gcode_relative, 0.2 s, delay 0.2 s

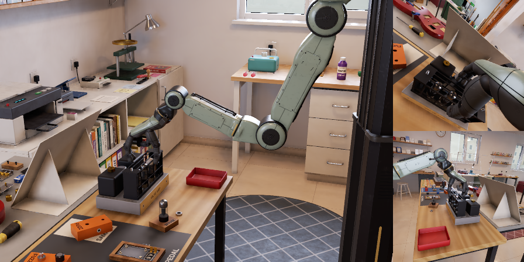R 666 -94 160, 0 0 -100, 97 -26 0, 74, tips 20 9 149, 30 103 150, 8 102 150, -14 48 80. Base. Camera 383 1571 839, 5 -94 -32, -100 -6 0

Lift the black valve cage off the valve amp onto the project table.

G91 G1 X0.0 Y0.0 Z-0.5 A0.0 B0.0 C0.0 S65.9
M100 (thumb) -0.5 3.2 0.0
M100 (index) 0.5 -0.9 0.0
M100 (middle) -0.4 -1.9 0.0
